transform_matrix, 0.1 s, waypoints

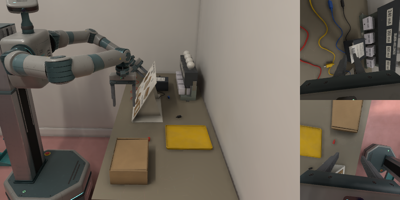R 606 -244 212, 0 0 -100, -100 0 0, 90. L 714 477 86, 73 -3 -68, 68 -3 73, 26. Base. Camera 771 -1467 817, -2 90 -43, 100 2 0
right matrix: 0.005 -1.000 0.001 0.606 -1.000 -0.005 -0.003 -0.244 0.003 -0.001 -1.000 0.212; gripper: 0.090
left matrix: 0.036 0.684 0.728 0.714 0.999 -0.026 -0.025 0.477 0.001 0.729 -0.685 0.086; gripper: 0.026
base: 0.000 0.000 0.000

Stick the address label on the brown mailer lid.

right matrix: 0.005 -1.000 0.000 0.606 -1.000 -0.005 -0.002 -0.245 0.002 0.000 -1.000 0.211
left matrix: 0.036 0.683 0.730 0.734 0.999 -0.027 -0.023 0.476 0.004 0.730 -0.683 0.084
base: 0.000 0.001 0.000
